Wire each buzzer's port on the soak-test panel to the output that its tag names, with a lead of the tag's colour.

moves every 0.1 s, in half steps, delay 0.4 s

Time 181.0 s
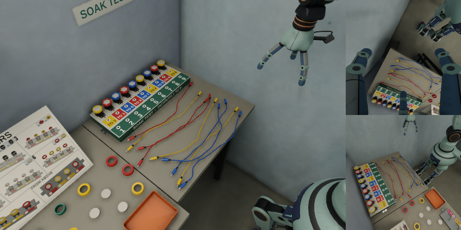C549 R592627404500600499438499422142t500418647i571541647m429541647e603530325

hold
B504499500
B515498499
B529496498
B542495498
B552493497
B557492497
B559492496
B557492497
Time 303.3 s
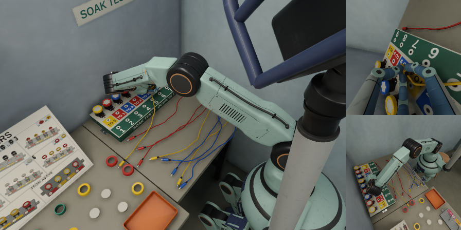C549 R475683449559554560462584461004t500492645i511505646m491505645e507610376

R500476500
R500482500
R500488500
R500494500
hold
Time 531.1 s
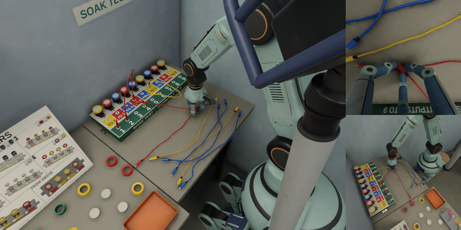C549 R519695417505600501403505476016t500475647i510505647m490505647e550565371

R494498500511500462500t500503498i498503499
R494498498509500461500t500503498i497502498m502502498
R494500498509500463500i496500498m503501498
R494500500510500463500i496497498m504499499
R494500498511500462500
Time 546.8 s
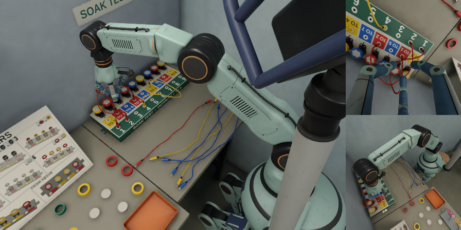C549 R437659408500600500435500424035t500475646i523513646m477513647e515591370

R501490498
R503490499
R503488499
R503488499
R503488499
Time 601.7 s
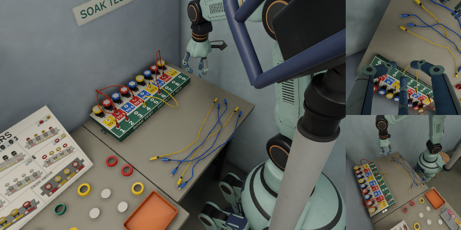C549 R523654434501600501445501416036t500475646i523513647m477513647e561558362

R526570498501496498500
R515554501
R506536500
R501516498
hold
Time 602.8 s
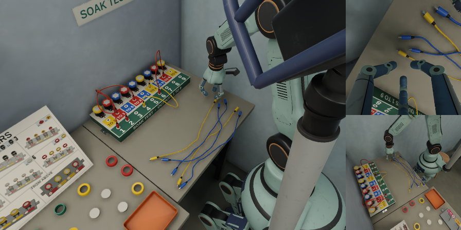C549 R539684433502600502451503413036t500475646i523513647m477513647e560561371

R519528500
R516530501502502501500
R513528500
R506520500
R500512500
hold
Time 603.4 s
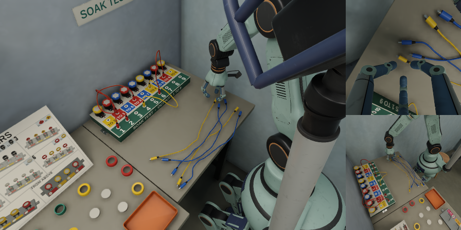C549 R543688433501600502451502413036t500475646i523513647m477513647e560562374

R500502500
hold
hold
hold
Rm501499500
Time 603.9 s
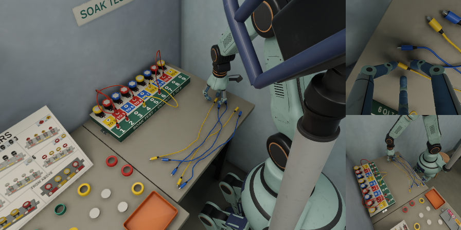C549 R544693433501600503450503414035t500475646i522513646m477513647e559564376

hold
hold
hold
Rm501500500
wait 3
Rm501499500
hold
hold
R500510500m508495501
R500516500
R500514500i502501501m509495500
R500510500
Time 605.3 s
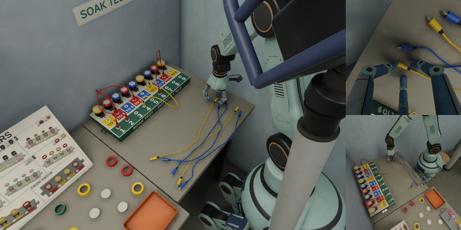C549 R544693433501600503450503414034t500475646i522513646m479512647e559564376

hold
hold
Rt500501501
Rm502499499
hold
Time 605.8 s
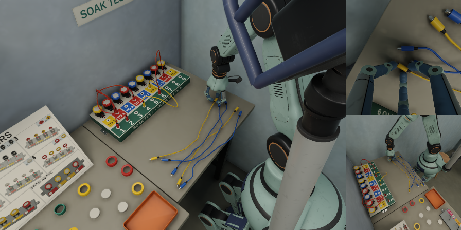C549 R544695433502600502450503414024t500475647i519511645m488507647e558565378

Rt500501499
Rm500499500
Rt500501498m499500500
Rt500500498
Rt500499499m500501500
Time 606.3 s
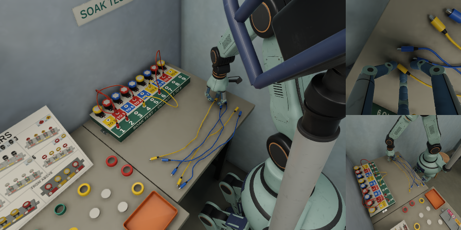C549 R544695433501600503450503414025t500476647i522513646m490506647e558565378

Rt500498500
Rt500498502
hold
Rt500500501
Rt500502501
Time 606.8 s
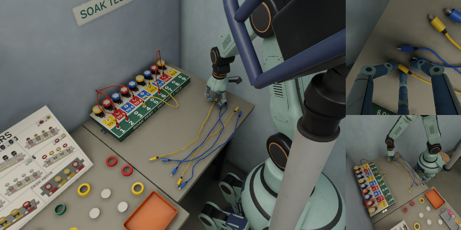C549 R544695433501600503450503414025t500476645i522513646m490506646e558565378

Rt500503500
R501500498505500498500t500503500
R499500497511500493500
R499498496519500488500
R498498495527500484500t500499499
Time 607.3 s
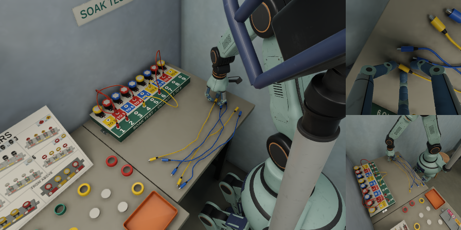C549 R544695433501600503450503414026t500475647i522513646m490506646e558565378

R498498495532500481500t500498499
R495498496534500482500t500498500
R495500496534500482500
R496500494534500480500
R497500497536500481500
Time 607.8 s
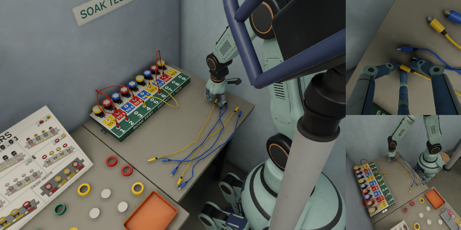C549 R545695433510598516451519415024t500477647i522513646m490506646e557563373

R497500497536502483500
R499502497534502482500
R499502497534500480500
R499504497534500480500
R499502497534500482500
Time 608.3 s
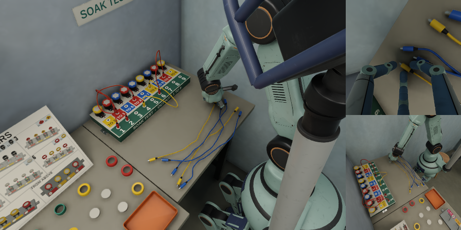C549 R544694432527585545458553426025t500475647i522512646m490506646e551563370

R497502497525500488500
R498500499517500493500
hold
R500500500503500497500
hold
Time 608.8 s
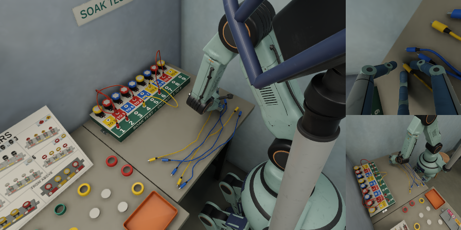C549 R544693432539561568470579446025t500475647i522512646m490506646e539571372

hold
Rt500510500
Rt500511500
hold
hold
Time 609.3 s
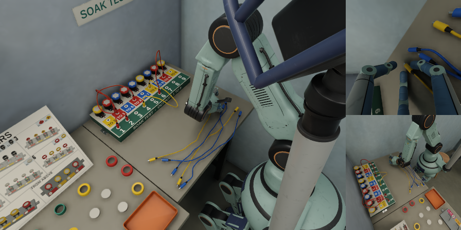C549 R543693432542554573473584453025t500475647i522513646m490506646e535574373

hold
hold
hold
hold
hold
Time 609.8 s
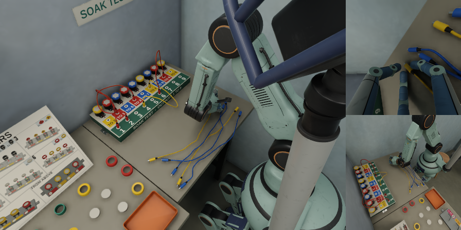C549 R543693432542554573473584453018t500486647i522513646m490506646e535574373

Rt500505500i496498500m504497500
R500498500
R500494500t500505500
R500490500t500505500i496498500m504497500
R502484501t500505500i496498500
R502478501
R500472500i496498500
R501472498i496498500
R500476500
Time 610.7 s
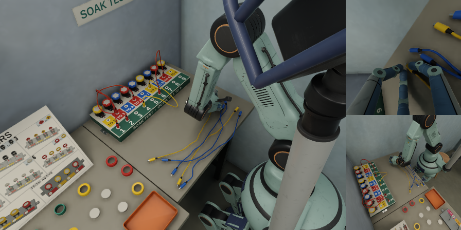C549 R543691432542554573473584453008t500492647i518510646m494504647e535573372

R500480500i496498500
R500488500i496498500
R500494500i496498500
Ri496497500
Ri496497500
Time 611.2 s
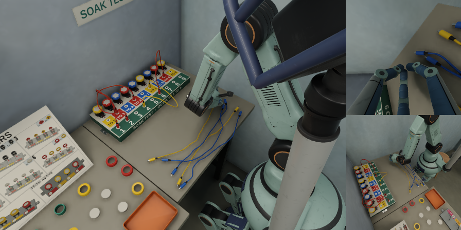C549 R544684432542554573473584453003t500493648i513508646m494505648e540568369

Ri496497500
Ri495497500
Rt500493499i506503500m494503500
Ri506503500
Rt500493499m494503500
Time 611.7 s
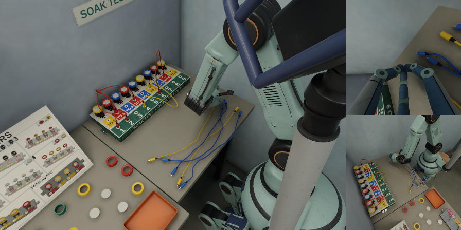C549 R544683432542554573473584453000t500493648i508505647m494505648e542567368

Rt500493499i506504500m494503500
Rt500491499i506504499m494503499
Rt500490500m494503499
Ri506503499m494503499
Ri506504500m494504500
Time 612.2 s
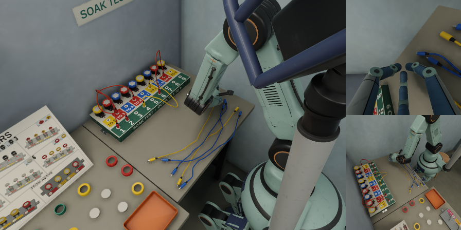C549 R544683432542554573473584453012t500486647i513507648m488507648e542567368

Rt500499500i505503500m494503500
hold
hold
hold
hold
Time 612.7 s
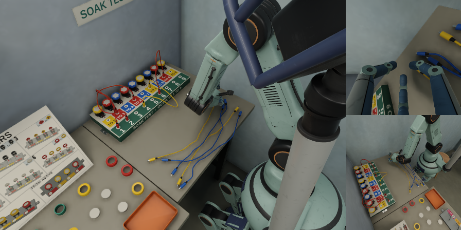C549 R544683432542554573473584453032t500475647i521512646m480512647e542567368

R500498500492500506500
R499498502482500511500
R501498503476500513500
R499498502471500516500
R497496503469500517500
R496496505469500517500
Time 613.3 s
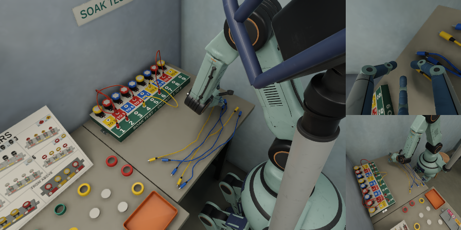C549 R543683432541557572472582451036t500475647i523513647m477513647e543566367

R496498505469500517500
R496500505469500517500
R496498507471500517500
R496500505471500517500
R496500505469500517500
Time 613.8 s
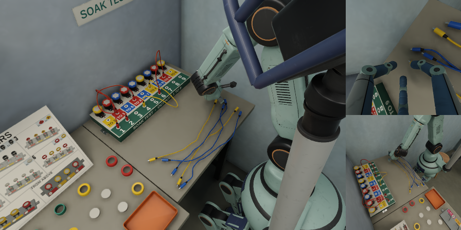C549 R543683432531578554461562432036t500475647i523513647m477513647e554560363

R496500505468498519500
R496500505468498519500
R496500505469500517500
R494502504473500516500
R495502502479498512500
